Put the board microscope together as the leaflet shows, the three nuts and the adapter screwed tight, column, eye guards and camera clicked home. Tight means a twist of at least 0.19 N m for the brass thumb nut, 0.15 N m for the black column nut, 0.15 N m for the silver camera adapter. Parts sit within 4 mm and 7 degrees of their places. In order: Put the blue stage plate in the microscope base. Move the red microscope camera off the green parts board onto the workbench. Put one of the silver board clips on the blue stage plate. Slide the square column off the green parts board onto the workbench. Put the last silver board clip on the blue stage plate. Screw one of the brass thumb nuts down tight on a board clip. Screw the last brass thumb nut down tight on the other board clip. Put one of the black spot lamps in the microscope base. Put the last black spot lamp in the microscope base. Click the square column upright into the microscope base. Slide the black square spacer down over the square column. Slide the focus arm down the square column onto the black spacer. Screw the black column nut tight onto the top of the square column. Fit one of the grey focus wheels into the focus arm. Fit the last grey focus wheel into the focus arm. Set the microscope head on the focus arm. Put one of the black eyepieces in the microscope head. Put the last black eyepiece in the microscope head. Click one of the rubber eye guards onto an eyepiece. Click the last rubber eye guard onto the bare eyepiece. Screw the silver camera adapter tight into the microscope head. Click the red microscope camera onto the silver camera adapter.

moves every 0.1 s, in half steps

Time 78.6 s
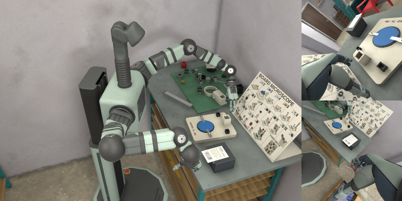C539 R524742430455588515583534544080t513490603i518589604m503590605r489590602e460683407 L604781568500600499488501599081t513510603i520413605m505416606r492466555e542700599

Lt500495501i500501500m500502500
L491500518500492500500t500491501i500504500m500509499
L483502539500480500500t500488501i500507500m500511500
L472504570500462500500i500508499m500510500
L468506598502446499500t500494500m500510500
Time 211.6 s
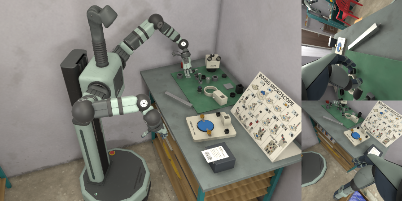C539 R493742476455588515583534544080t513490603i518589604m503590605r489590602e428683452 L554778649533594505503494600033t513482604i520437605m506438605r492466555e498685653

L541468575494446481500t500499500i500501500m500501500r499500500
L530476555495458485500t500503501m500499501
L518482536497472490500m500498501r500500501
L508490518
L502496506499496498500
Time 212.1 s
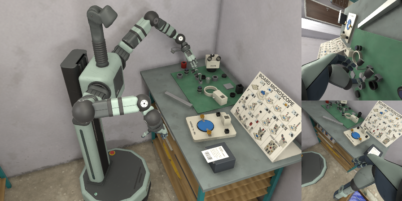C539 R493742476455588515583534544080t513490603i518589604m503590605r489590602e428683452 L562772663540590513470500595032t513483605i520438605m506438605r492466555e493684659

hold
hold
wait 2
L497498499
L497498497
hold
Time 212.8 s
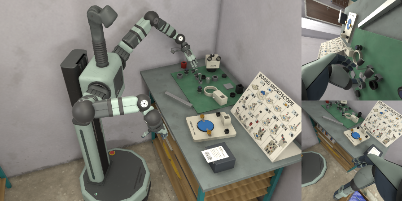C539 R493742476455588515583535544080t513490603i518589604m503590605r489590602e428683452 L562772663541590513469500595032t513483605i520438605m506438605r492466555e493684659

hold
L498498501
hold
L496506501
L495520504501502497500
L495532504501502496500
L496540506501500496500
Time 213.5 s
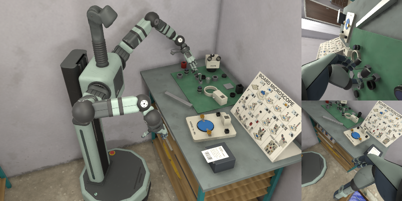C539 R493742476455588515583534544080t513490603i518589604m503590605r489590602e428683452 L562776664542590514470500595032t513483605i520438605m506438605r492466555e494687660

L497540503
L496532501
L496520501
hold
hold
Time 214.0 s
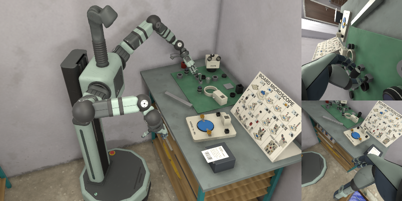C539 R493742476455588515583535544080t513490603i518589604m503590605r489590602e428683452 L561784664543589514470500595032t513483605i520438605m506438605r492466555e496692662

hold
Lt500495500i500503501m500504500
Lt500494500i500504501m500505500
Lt500494500i500505500m500505500
Lt500494500i500507500m500506500
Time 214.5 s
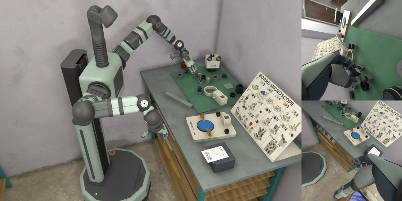C539 R493742476455588515583534544080t513490603i518589604m503590605r489590602e428683452 L561784664543589514470500595022t513477605i520443606m506443606r492466555e496691662

Lt500495500i500507500m500506500
Lt500499500i500507500m500501500
Lt500492497i499504498m499504498r500500499
Lt501483494i499507497m499507496r500500497
Lt502477491i498510496m499510495
Lt502478492
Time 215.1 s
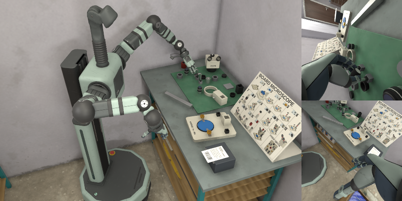C539 R493742476455588515583535544080t513490603i518589604m503590605r489590602e428683452 L561784664543589514469500595017t513475604i520446606m505446605r492466553e496691662

L497496499i498511496m500510496r500500498
L499494498r500500498
L499490498r500500498
L497484499
L496482499r500500498
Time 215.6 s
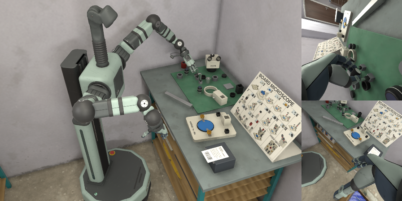C539 R493742476455588515583535544080t513490603i518589604m503590605r489590602e428683452 L562782664543589514469500595016t513475604i519446605m506446605r492466550e495690662

L497480499
L497478499
L497476499r500499498
L498480501
L498484501
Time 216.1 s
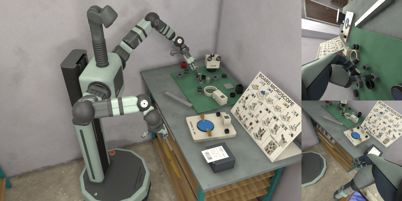C539 R493742476455588515583534544080t513490603i518589604m503590605r489590602e428683452 L561776664543589514469500595016t513475604i519446605m506446605r492465548e494687661

L498488501
Lr500499499
hold
hold
L506478494502502499500
L517458482506504498500
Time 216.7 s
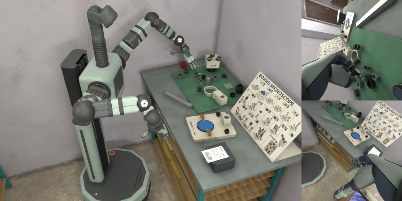C539 R493742476455588515583535544080t513490603i518589604m503590605r489590602e428683452 L562774664543589514470500595016t513475604i519446605m506446605r492464547e493685660

L539448458510504497500
L560450432511506496500
L578468410514508498500
L583488398516508497500
L578498389513506496500
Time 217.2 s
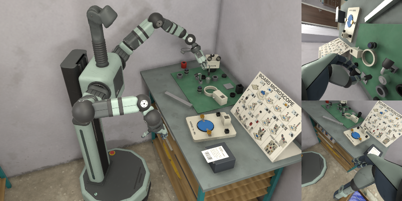C539 R493742476455588515583535544080t513490603i518589604m503590605r489590602e428683452 L580764645546586521476489596016t513475604i519446605m506446605r492464547e501682644

L566500384511506496500
L549498377508506498500
L536498371503506497500
L529498369501506496500
L526498370501506497500
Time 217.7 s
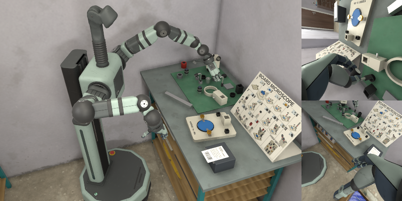C539 R493742476455588515583534544080t513490603i518589604m503590605r489590602e428683452 L594764611550583524481484597016t513475604i519446605m506446605r492464547e508685623

L523498369499506498500
L519498368
L504498368496504499500
L488498370494504502500
L477498369492502502500
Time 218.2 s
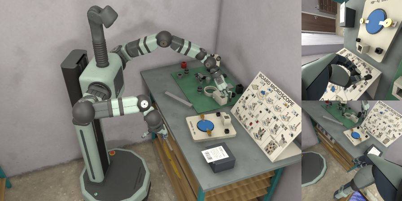C539 R493742476455588515583535544080t513490603i518589604m503590605r489590602e428683452 L597764574550584520485486598016t513475604i519446605m506446605r492464547e509691605

L471498371490502503500
L469496371490502503500
L470502375491502505500
L469516390491502505500
L470532413493500504500
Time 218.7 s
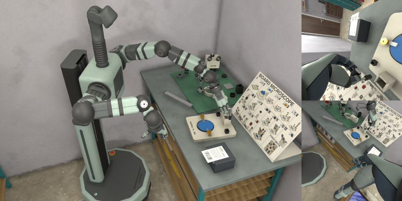C539 R493742476455588515583534544080t513490603i518589604m503590605r489590602e428683452 L589766539547587512487493599016t513475604i519446605m506446605r492464547e507698590

L479538448494500502500
L488534476
L494518496
hold
hold
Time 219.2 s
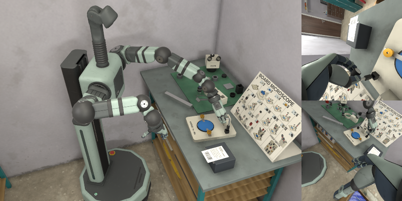C539 R493742476455588515583534544080t513490603i518589604m503590605r489590602e428683452 L587773531546588510487495599016t513475604i519446605m506446605r492464547e507704586

hold
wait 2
L497498505
L498498507
hold
hold
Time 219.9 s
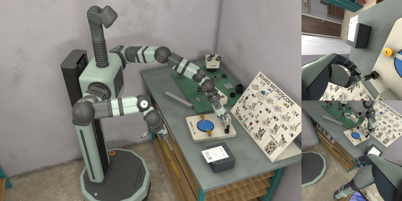C539 R493742476455588515583534544080t513490603i518589604m503590605r489590602e428683452 L587773532546588510487495599016t513475604i519446605m506446605r492464547e507703586

hold
L496504501499498503500
L496510501498494507500
hold
hold
L496498501
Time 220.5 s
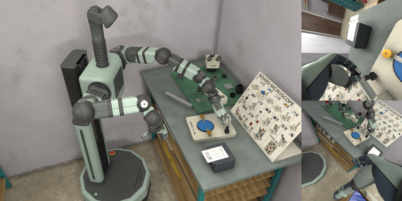C539 R493742476455588515583534544080t513490603i518589604m503590605r489590602e428683452 L587775531543590511485495599016t513475604i519446605m506446605r492464547e508705586

hold
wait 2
L497500503499496498500
L497500503499494496500
L497502503
L497504503499498498500
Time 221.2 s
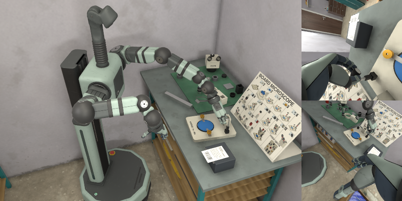C539 R493742476455588515583534544080t513490603i518589604m503590605r489590602e428683452 L587775531544589511482496598016t513475604i519446605m506446605r492464547e507704585

L497506503
L499506503
hold
hold
hold
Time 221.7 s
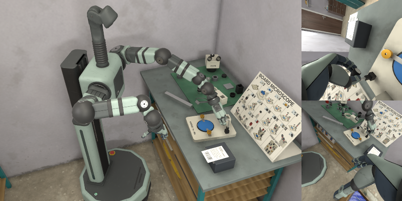C539 R493742476455588515583534544080t513490603i518589604m503590605r489590602e428683452 L587777531544589512482496598016t513475604i519446605m506446605r492464547e507705585

L497506503
L497514503
L497516503
L497512503
L497508503
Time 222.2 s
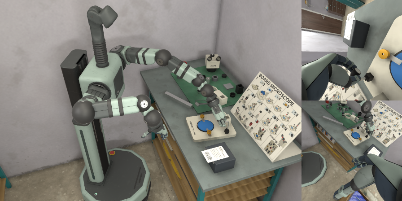C539 R493742476455588515583534544080t513490603i518589604m503590605r489590602e428683452 L587780531544589512482496598016t513475604i519446605m506446605r492464547e508707585

hold
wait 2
L499500504t502484495i500508498m499507497
L499498504t501494498i500503499m500503499
Lt500501500i499500500m500499500
Li499499500
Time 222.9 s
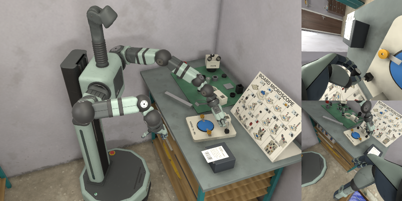C539 R493742476455588515583534544080t513490603i518589604m503590605r489590602e428683452 L587780531544589512482496598018t513476604i520445605m506445605r492464547e508707585

Lm500499500
Lt500501500i500499500m500499500
L497498503t500502500i500497500m500497500
L495496504t500507500i500493500m500494500r500501503
L492486502r500502505
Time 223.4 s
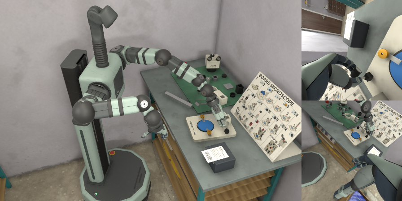C539 R493742476455588515583534544080t513490603i518589604m503590605r489590602e428683452 L587780532544589512482496598026t512479604i519441605m506441605r492464547e508707585

L487476500t500504500i500497500r500502505
L485472499r500501505
L485476499r500500504
L490486501i501500500
Lr500500502
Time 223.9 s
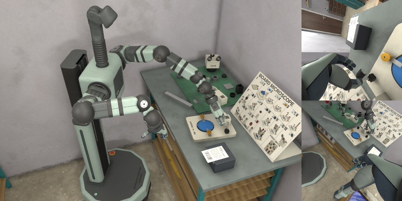C539 R493742476455588515583534544080t513490603i518589604m503590605r489590602e428683452 L584775531544589512482496598033t512484604i520438605m506438605r492466555e506701584

hold
hold
L495482518e502486514
L491468538e500462525
L488466573500498500500
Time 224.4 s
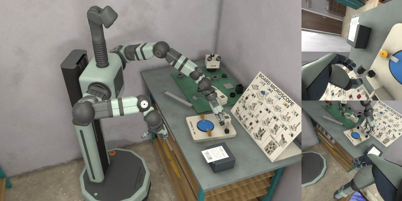C539 R493742476455588515583534544080t513490603i518589604m503590605r489590602e428683452 L583771536544589512482496598033t512484604i520438605m506438605r492466556e505696587

L482474607498496501500
L480486628498496501500
L480494634498496501500
L479498637499496503500
L479500637499496503500
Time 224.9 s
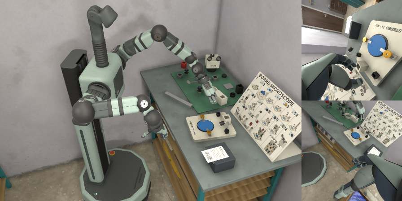C539 R493742476455588515583534544080t513490603i518589604m503590605r489590602e428683452 L578768571543589512478498597033t512484604i520438605m506438605r492466556e503680604

L479500637501496502500
L479498637500496500500
L478498635498496501500
L478498635499494503500
L479498637
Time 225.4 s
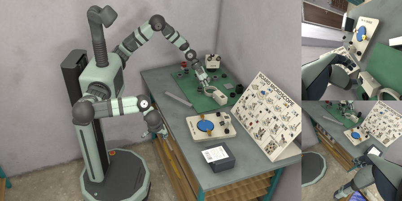C539 R493742476455588515583534544080t513490603i518589604m503590605r489590602e428683452 L572768608542590513473498596033t512484604i520438605m506438605r492466556e501675625

L479500637498496501500
L479500637498496501500
L480500634499496503500
L480502622501496502500
L483508604500496500500
